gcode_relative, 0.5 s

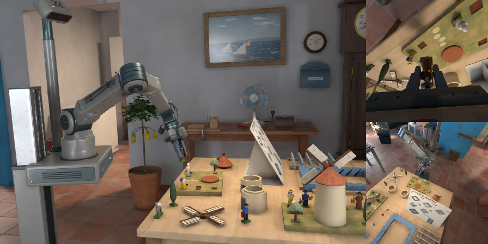R 518 40 958, 29 -29 -91, 69 72 0, 26. Base. Camera 479 -1531 1347, 3 99 -15, 100 -4 -4

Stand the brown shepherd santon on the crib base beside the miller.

G91 G1 X28.7 Y115.4 Z-17.4 A0.4 B-0.1 C24.1 S1.0
